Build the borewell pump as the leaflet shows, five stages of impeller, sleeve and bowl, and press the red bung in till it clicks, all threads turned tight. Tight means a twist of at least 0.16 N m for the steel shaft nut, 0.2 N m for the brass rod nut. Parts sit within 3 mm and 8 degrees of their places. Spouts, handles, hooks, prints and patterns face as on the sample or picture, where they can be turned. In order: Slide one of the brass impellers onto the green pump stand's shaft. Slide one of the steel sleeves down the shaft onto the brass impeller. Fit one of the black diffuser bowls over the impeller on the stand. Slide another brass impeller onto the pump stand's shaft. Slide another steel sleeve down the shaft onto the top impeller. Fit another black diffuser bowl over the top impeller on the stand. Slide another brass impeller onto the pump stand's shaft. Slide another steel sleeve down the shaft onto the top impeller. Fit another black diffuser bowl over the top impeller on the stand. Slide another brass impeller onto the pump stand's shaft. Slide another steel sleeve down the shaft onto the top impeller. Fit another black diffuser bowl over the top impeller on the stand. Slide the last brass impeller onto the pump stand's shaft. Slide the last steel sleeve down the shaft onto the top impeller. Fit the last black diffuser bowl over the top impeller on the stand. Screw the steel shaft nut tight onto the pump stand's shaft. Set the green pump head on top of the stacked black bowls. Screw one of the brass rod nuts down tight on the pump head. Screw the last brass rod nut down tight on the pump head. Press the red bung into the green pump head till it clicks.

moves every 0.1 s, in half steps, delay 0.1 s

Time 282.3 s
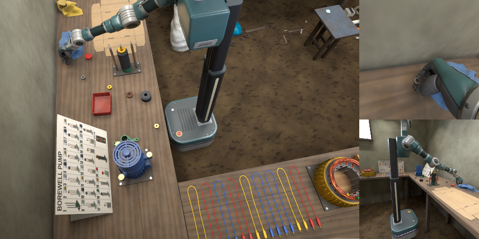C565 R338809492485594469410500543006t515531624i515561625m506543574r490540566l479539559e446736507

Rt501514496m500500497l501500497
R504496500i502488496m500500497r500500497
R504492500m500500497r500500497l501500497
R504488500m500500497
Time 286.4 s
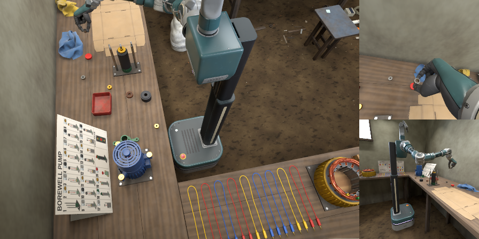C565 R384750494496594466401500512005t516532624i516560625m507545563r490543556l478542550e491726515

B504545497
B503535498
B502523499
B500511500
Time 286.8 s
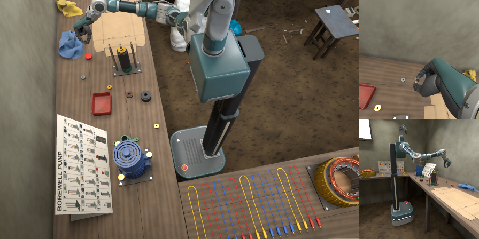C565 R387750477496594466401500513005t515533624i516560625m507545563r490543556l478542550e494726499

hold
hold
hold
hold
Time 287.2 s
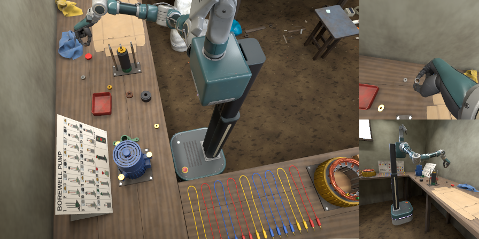C565 R387751477496594466401500513005t515533624i516560625m507545563r490543556l478542550e494726499

hold
hold
hold
hold
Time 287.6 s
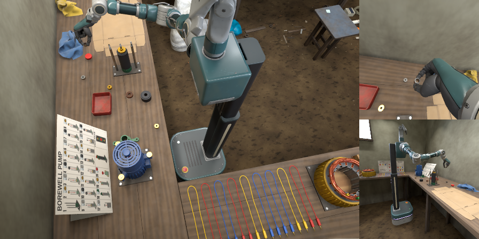C565 R387750476496594466401500513005t515533624i516560625m507545563r490543556l478542550e494726499

R509494504500498500500
R517488509500496500500
R530482519500494500500
R544480527500490500500
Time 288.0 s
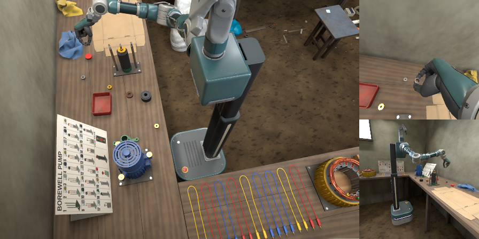C565 R389749478496594466401500511005t515533624i516560625m507545563r490543556l478542550e497724501

R561476536500484500500
R575476539500480500500
R586482539500478500500
R592490533500476500500
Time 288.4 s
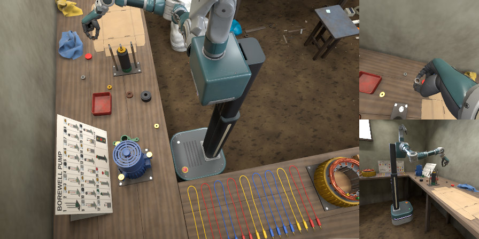C565 R402745486500594466400500500005t515533624i516560625m507545563r490543556l478542550e508722506

R593502526500476500500
R589510519500480500500
R578516509499484498500
R563518504499488498500
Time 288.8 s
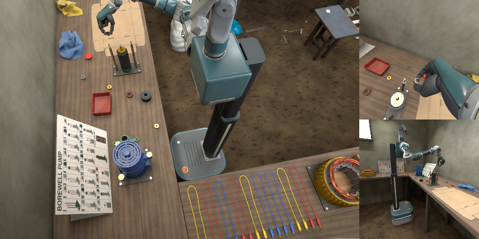C565 R420746491504594466401499485005t515533624i516560625m507545563r490543556l478542550e521728504

R544516499501492497500
R528512497t502512496
R514506496500498500500
R505500497500498500500
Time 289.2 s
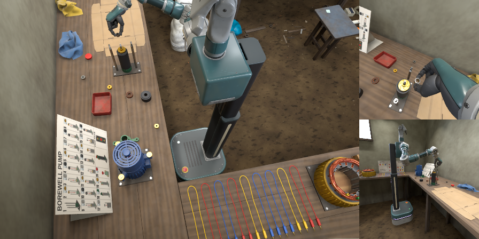C565 R429749491507594467402500480005t515533624i516560625m507545563r490543556l478542550e525731503

hold
hold
hold
hold
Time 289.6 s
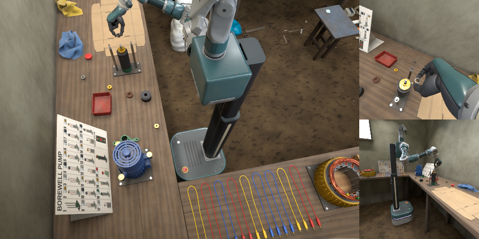C565 R429749491507594467402500479005t515533624i516560625m507545563r490543556l478542550e525731503

hold
R501500497
hold
hold
R502498499
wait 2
R504500491
R506502483
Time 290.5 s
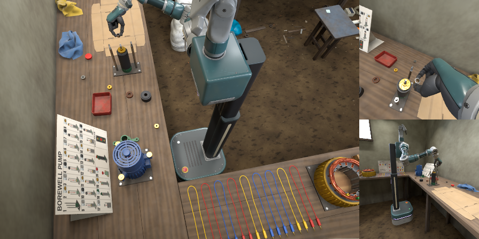C565 R428749491507594467402500479005t515533624i516560625m507545563r490543556l478542550e525731503

R508506470
R511508463
R511510463
R509514472
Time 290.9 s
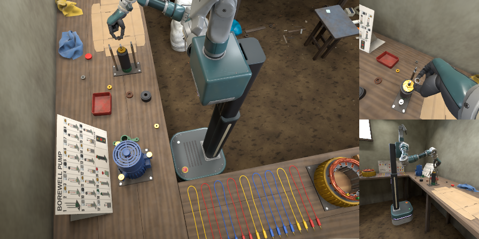C565 R430750485507594467402500479005t515533624i516560625m507545563r490543556l478542550e527733501

R504516484
R503518493
R502522499
R502526499
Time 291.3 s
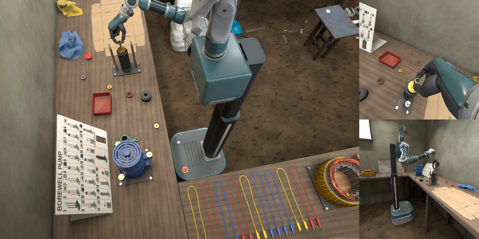C565 R430754483507594467402500479005t515533624i516560625m507545563r490543556l478542550e528735500

R502528496
R502526496
R502522499
R502516499
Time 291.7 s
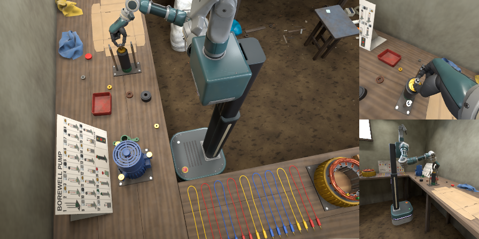C565 R430760483507594467402500479005t515533624i516560625m507545563r490543556l478542550e529737499

R502510499
R501506497
hold
hold
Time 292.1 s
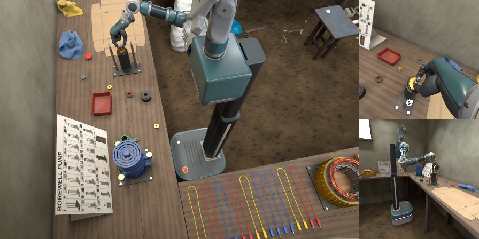C565 R430762483507594467402500479005t515533624i516560625m507545563r490543556l478542550e529738498

R503500498
hold
Rt502510497i502490497
Rt500503499i500497499
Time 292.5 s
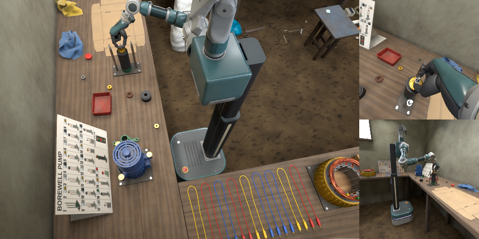C565 R430762483507594467402500479005t515533624i516560625m507545563r490543556l478542550e529738498

Rt500499500i500501500
Rt500499500
Rt500498500i500502500
Rt500498500i500502500
Rt500494500i500507500m500500502r500499501l500499501
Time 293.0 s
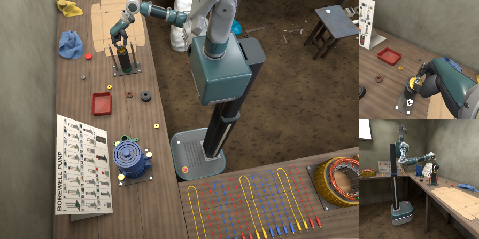C565 R430762483507594467402500479009t515530624i516563625m507545563r490543556l478542550e530738498

Rt500489500i500512500m500499505r500499502l501497503
Rt500484500i499516500m500500506r500498506l500499504
Rt500481500i499518500m499500506r500499504l500499503
Rt500481500i500518500m499500506r500499506l501500506
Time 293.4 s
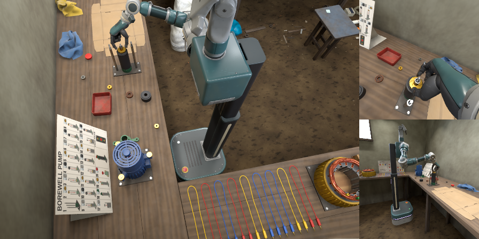C565 R430762483507594467402500479032t515514624i515579625m507544569r490541560l478540554e530738498

Rt500486500i500514500r500499505
Rm500499503
Rr500500502
Rt500496500r500500501l500500501
Ri500503500
Rt500495500
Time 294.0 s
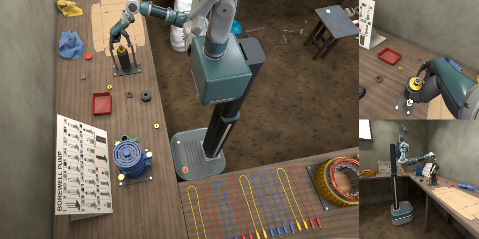C565 R430762483507594467402500479049t515503625i515591626m506543574r490540566l479539560e529738498

Rt500494500i500504499
hold
R502498499t500493499i500505499
Rt500493499
R502496499t500492499i500506499
R501494502t500491499i500506499
R500490512i500507499
R497484523t500490498
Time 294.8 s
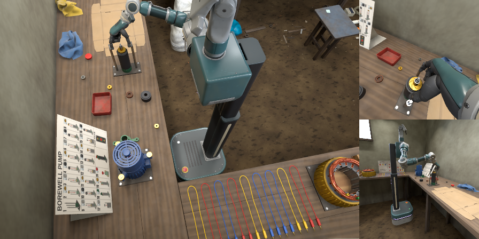C565 R430761484507594467402500479050t516502625i516591626m506543574r490540566l479539560e529737499

R498476532t499491498
R501468532498502501500t498494499i499505499
R507452524497504499500t499503500i499498500
R515442510497506499500t500506501i500496501
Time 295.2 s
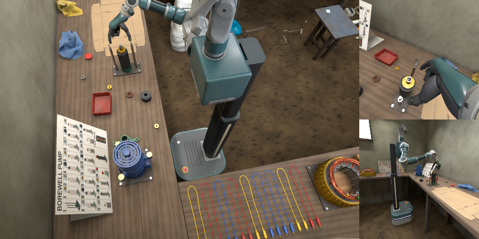C565 R430755490507594465402500481061t514494624i515598625m506543574r490540566l479539560e528735501

R522440487495510499500
R530448461493512500500
R535470434492514498500i500499500
R537492417492514498500t500501500i500499500
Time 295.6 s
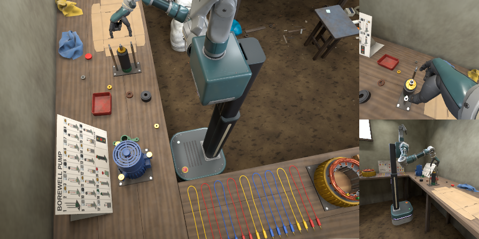C565 R435745483504592461401500489054t515499624i515594626m506543574r490540566l479539560e531736500

R537520410492514498500
R536540408493514500500
R535556411493512500500
R537566417493510500500
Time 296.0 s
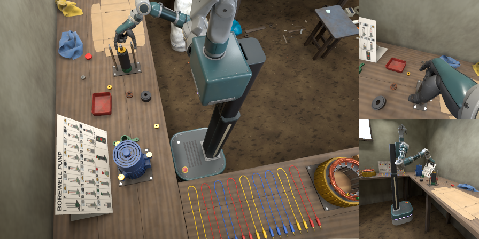C565 R442752465500590456400500499053t515500624i515593626m506543574r490540566l479539560e541744491

R541574429493508500500
R543580436496508500500
R547586446496508500500
R548588452496506500500
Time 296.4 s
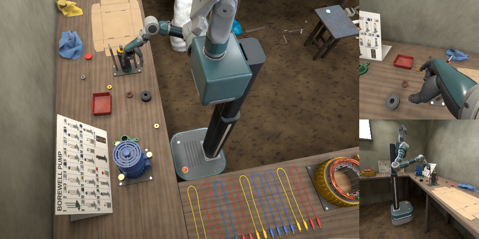C565 R451768451498588452400500505053t515500624i515593626m506543574r490540566l479539560e555750478

R551590460496506500500
R549586466
R542576473498504501500
R533560478
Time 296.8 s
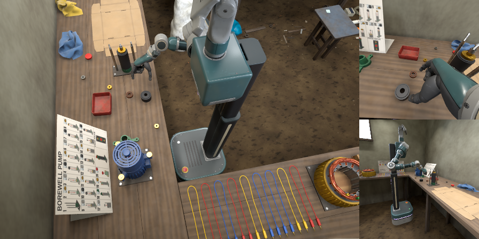C565 R461786444496587450400500508053t515500624i515593626m506543574r490540566l479539560e569751465

R523542484500504500500e525492480
R513526487e515490498
R508512493
hold
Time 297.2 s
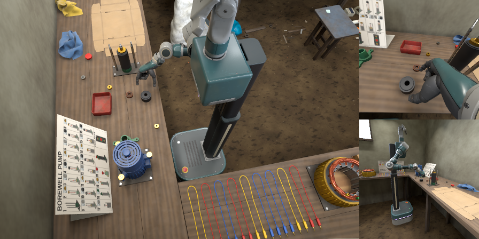C565 R464792442495587450400500510053t515500624i515593626m506543574r490540566l479539560e573749462

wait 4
R499500498
R497500499
hold
hold
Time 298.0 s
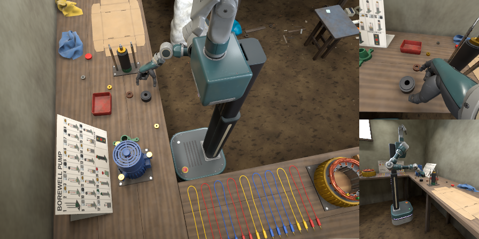C565 R464792442495587450400500510053t515500624i515593626m506543574r490540566l479539560e573749462

R499500498
hold
R498502497
R499504494
R500508488
R499518479e499498505
R499526471e497496514
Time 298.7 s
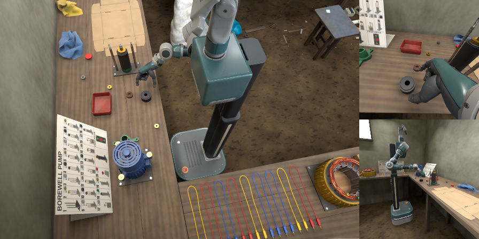C565 R464794441495587450400500510053t515500624i515593626m506543574r490540566l479539560e573750462

R499532468
R498534466
R497532472e492506498
R499530479e491496520
